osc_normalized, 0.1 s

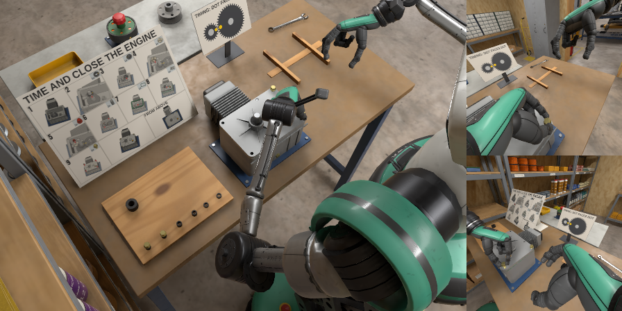R 427 -250 1107, -25 52 -82, 91 42 -1, 57, tips 15 11 124, 24 82 125, 6 83 126, -10 40 66, -22 39 59. L 394 -93 1029, -23 -42 -88, -87 50 -1, 2, tips 16 -33 124, 16 -57 126, 7 -44 67, -10 -42 60, -21 -41 54. Base. Camera 5 471 1926, 39 -32 -87, -63 -78 0

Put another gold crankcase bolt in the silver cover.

[0.000, 0.000, 0.000, 0.000, 0.000, 0.000, -0.19, 0.000, 0.000, 0.000, 0.000, 0.000, 0.000, 0.000, 0.000, 0.000, 0.000, 0.000, 0.000, 0.000, 0.000, 0.000, -0.001, 0.001, -0.005, 0.000, 0.000, 0.000, 1.00, 0.000, 0.000, 0.000, 0.000, 0.000, 0.000, 0.000, 0.000, 0.000, 0.000, 0.000, 0.000, 0.000, 0.000, 0.000, 0.000, 0.000, 0.000]
